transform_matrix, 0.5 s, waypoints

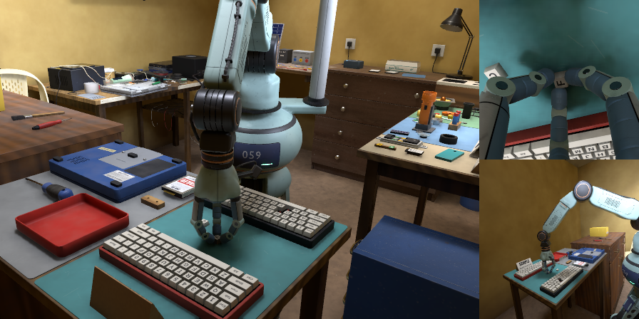R 549 -122 838, 0 0 -100, 100 2 0, 13, tips 0 -14 147, 13 8 147, -12 7 147. Base. Camera 1238 -121 1257, -93 5 -35, 5 100 3
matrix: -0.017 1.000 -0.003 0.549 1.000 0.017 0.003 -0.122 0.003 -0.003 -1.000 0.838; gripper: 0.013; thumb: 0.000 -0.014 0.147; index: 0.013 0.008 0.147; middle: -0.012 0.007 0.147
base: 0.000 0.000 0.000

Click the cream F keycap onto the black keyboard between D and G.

matrix: -0.030 1.000 -0.003 0.548 1.000 0.030 0.003 -0.121 0.003 -0.002 -1.000 0.854; gripper: 0.000; thumb: 0.000 -0.010 0.145; index: 0.009 0.005 0.144; middle: -0.008 0.005 0.145
